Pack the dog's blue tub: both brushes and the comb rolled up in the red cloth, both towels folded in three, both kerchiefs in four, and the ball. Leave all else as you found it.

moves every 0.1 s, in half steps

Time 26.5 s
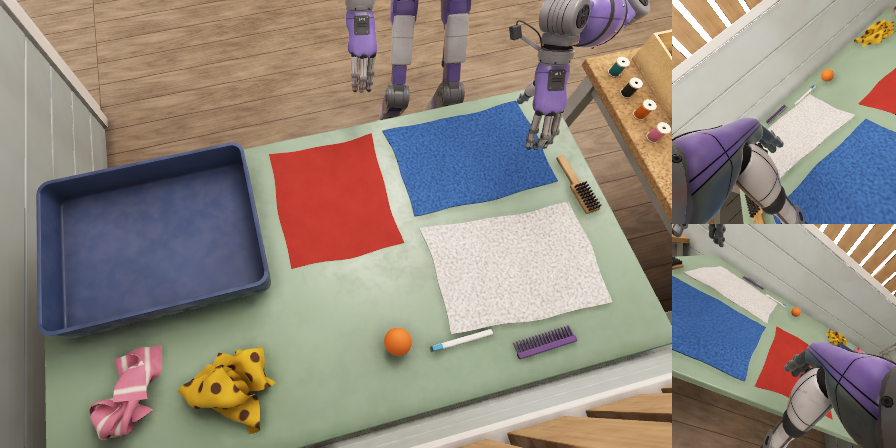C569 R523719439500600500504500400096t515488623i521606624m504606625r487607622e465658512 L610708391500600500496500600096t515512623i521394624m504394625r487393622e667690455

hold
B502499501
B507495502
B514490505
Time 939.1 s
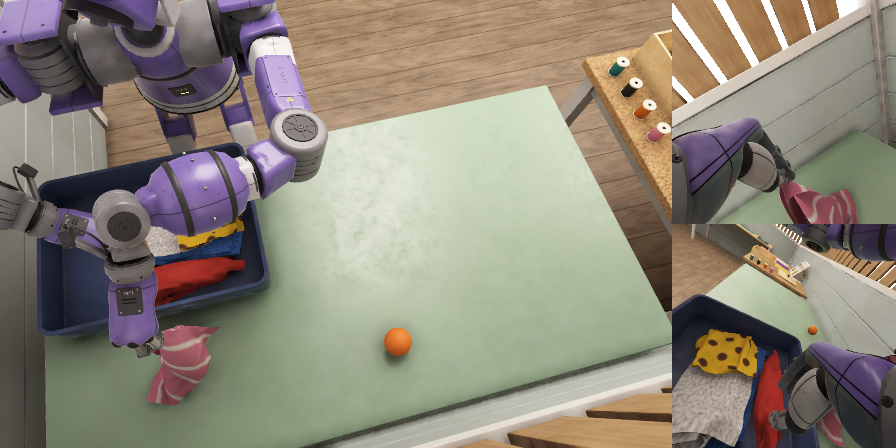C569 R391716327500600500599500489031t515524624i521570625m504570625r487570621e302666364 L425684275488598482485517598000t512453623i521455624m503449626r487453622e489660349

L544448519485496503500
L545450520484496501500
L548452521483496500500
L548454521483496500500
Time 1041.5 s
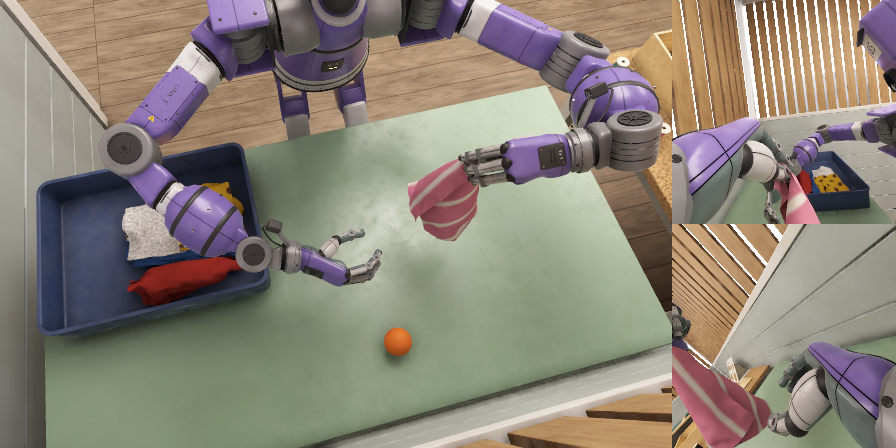C569 R520711321579522557559500419038t515520624i521573625m504574625r487573622e410680357 L558658339436572526574550545000t515454625i522445627m503453626r487453622e618670398

R531502499503470498500 L500500500
R533504499502472499500
R536504500502472499500
R536502503503472498500
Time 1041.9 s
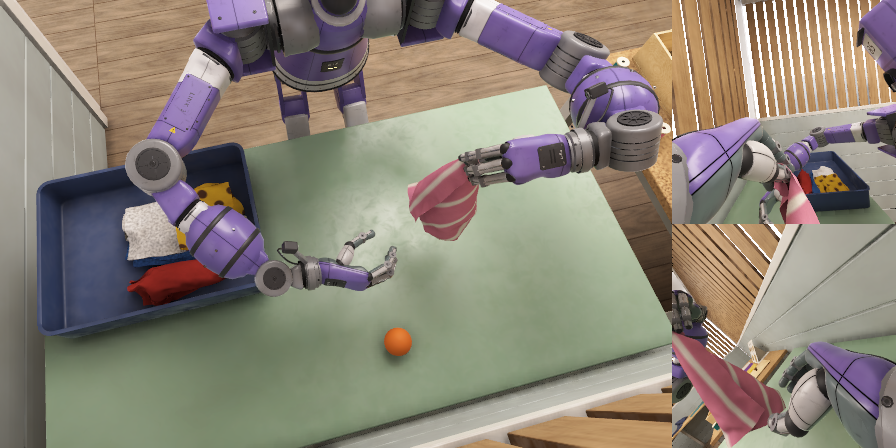C569 R527711322564520574575500434038t515520624i521573625m504574625r487573622e423681349 L558658339436572526575550544000t515454625i522445627m503453626r487453622e618670398

R535502505503472498500
R534506508503472498500
R536506510503472498500
R537504511503472498500
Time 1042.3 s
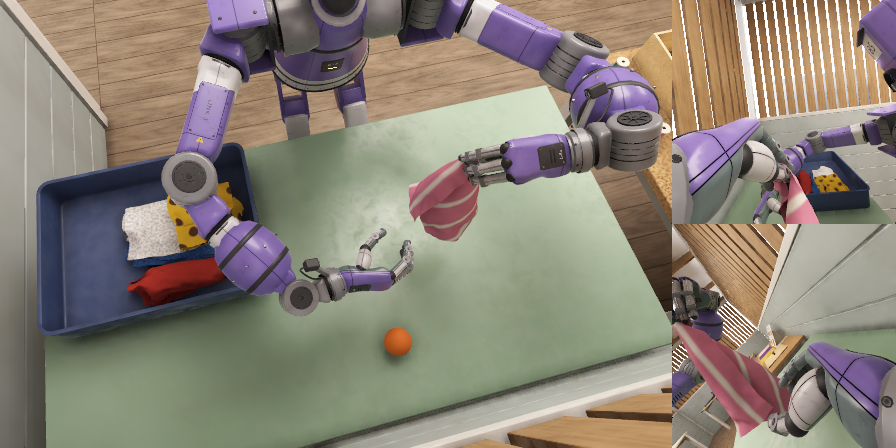C569 R534712324547516587588500452038t515520624i521573625m504574625r487573622e438683344 L558658339436572526575550544000t515454625i522445627m503453626r487453622e618670398

R538504513503472498500
R540504516503474498500
R542504520502476499500
R536502521502482499500
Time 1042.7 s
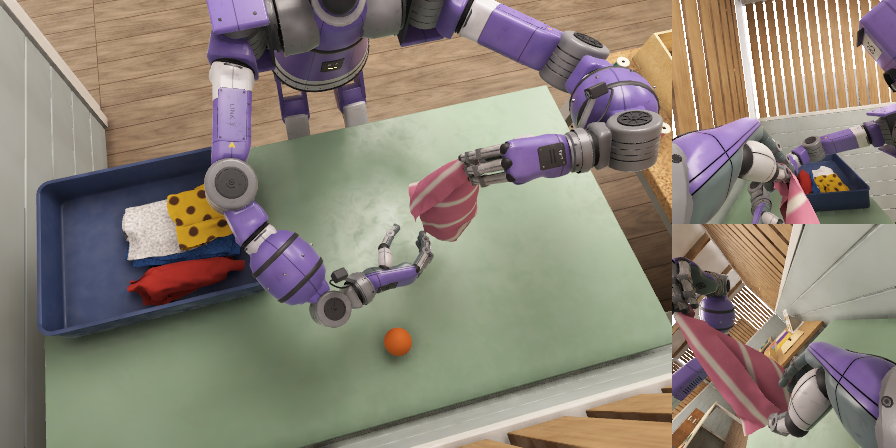C569 R542712328530514594595500470038t515520624i521573625m504574625r487573622e455686342 L558658339436572526575550544000t515454625i522445627m503453626r487453622e618670398

R529500521500488500500
R523500520500494500500
R520500523500496500500
R512500525
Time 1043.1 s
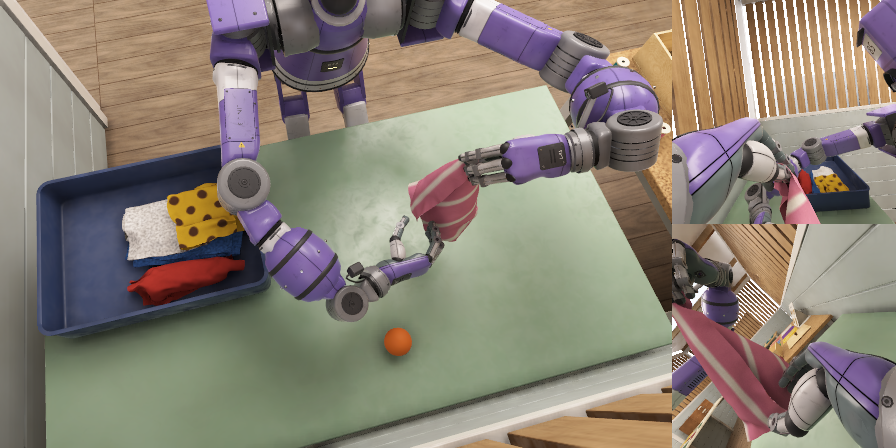C569 R546713333525514596597500475038t515520624i521573625m504574625r487573622e461686342 L558658339436572526574550544000t515454625i522445627m503453626r487453622e618670398

R505500525
R500500524
R497500524500500500500
R495500525
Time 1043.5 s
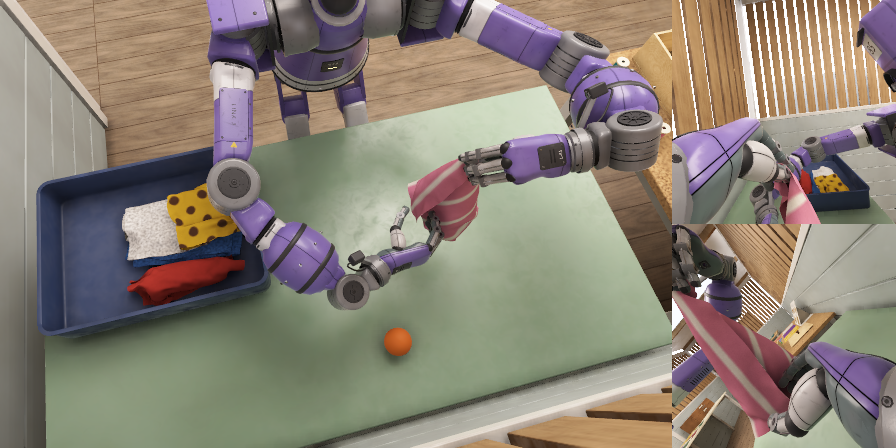C569 R546713339525514596597500475038t515520624i521573625m504574625r487573622e457686342 L558658339436572526574550545000t515454625i522445627m503453626r487453622e618670398

R494500523
R497498514
hold
R501500502
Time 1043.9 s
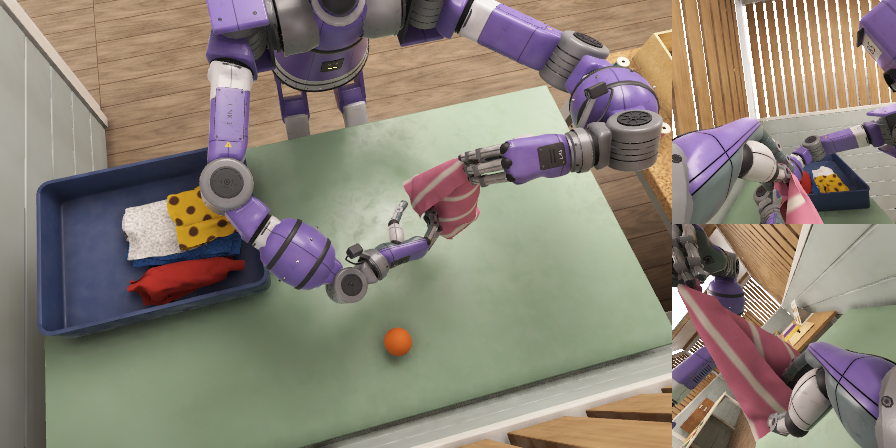C569 R546712341525514596597500475038t515520624i521573625m504574625r487573622e453685342 L558658339436572526574550545000t515454625i522445627m503453626r487453622e618670398

hold
hold
hold
hold
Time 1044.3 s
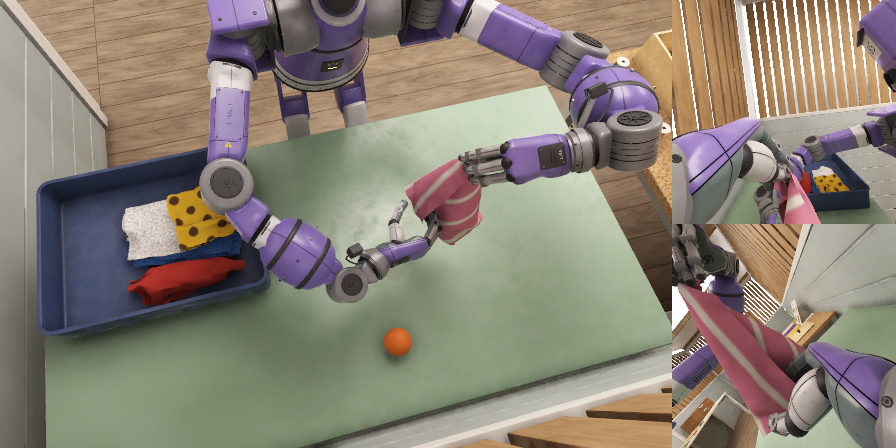C569 R546712341525514596597500475038t515520624i521573625m504574625r487573622e453685342 L558658339436572526574550545000t515454625i522445627m503453626r487453622e618670398

hold
hold
hold
hold
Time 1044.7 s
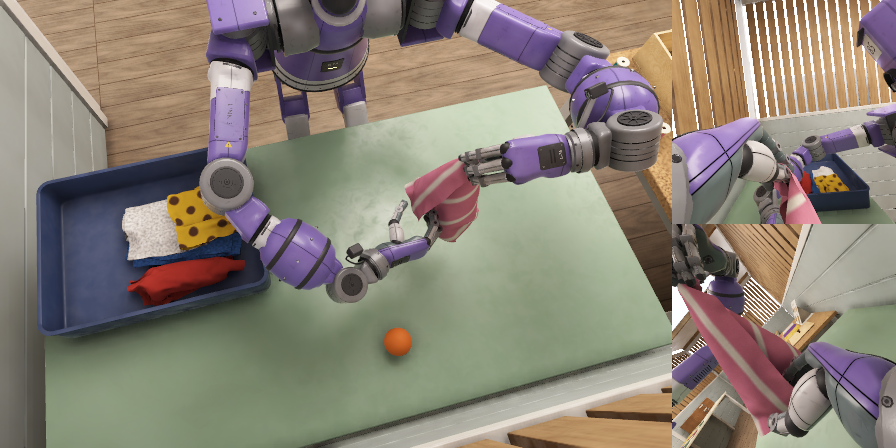C569 R546712341525514596597500475038t515520624i521573625m504574625r487573622e453686342 L558658339436572526574550545000t515454625i522445627m503453626r487453622e618670398

hold
hold
hold
hold
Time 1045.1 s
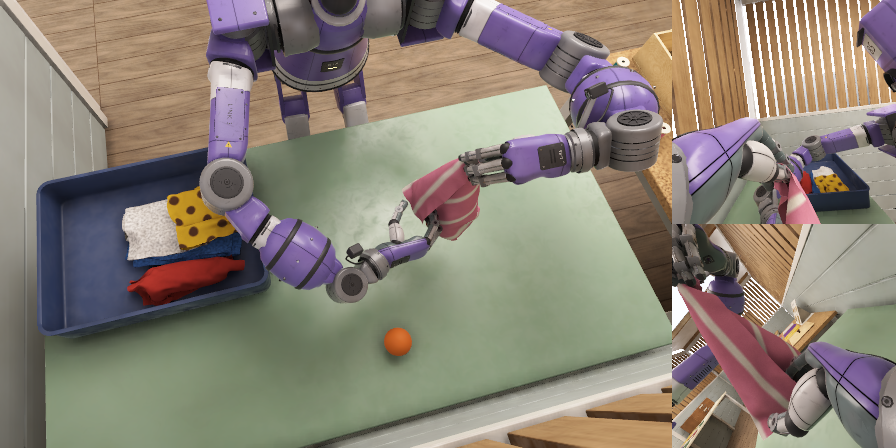C569 R546712341525514596597500475038t515520624i521573625m504574625r487573622e453686342 L558658339436572526574550545000t515454625i522445627m503453626r487453622e618670398

hold
hold
hold
hold
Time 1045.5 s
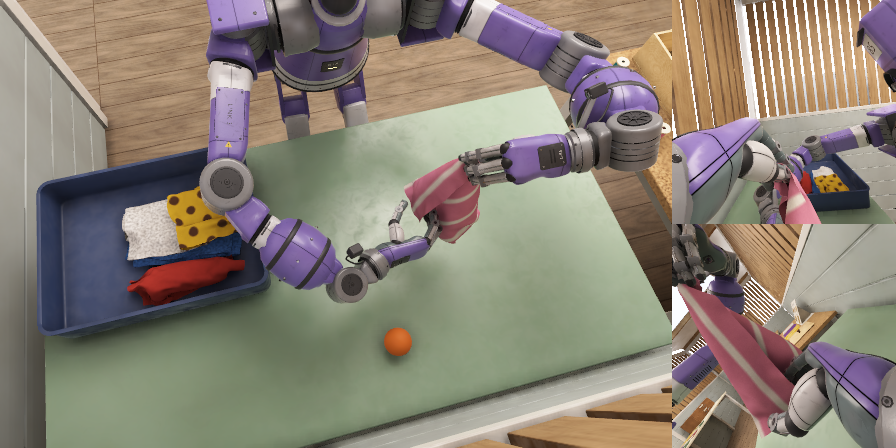C569 R546712341525514596597500475038t515520624i521573625m504574625r487573622e453686342 L558658339436572526574550545000t515454625i522445627m503453626r487453622e618670398

hold
hold
hold
hold
